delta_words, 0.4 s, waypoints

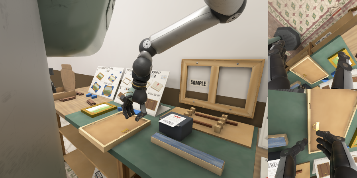R -7 269 579, -17 97 18, -76 -24 60, 23, tips 0 -21 145, 23 19 146, 0 20 147, -23 19 147. L -430 177 627, -2 100 1, -3 -1 100, 126, tips 0 84 140, 23 -82 142, 0 -83 142, -23 -82 142. Base. Camera 368, -1 24 97, 100 2 0

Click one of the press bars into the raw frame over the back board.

R right 101 up 35 away 30 ccw 21 tipright 4 open 2t500499500i500501500m500500500r500500500 L right 1 tipaway 0t500499500i500501500m500500500r500500500 B500500500
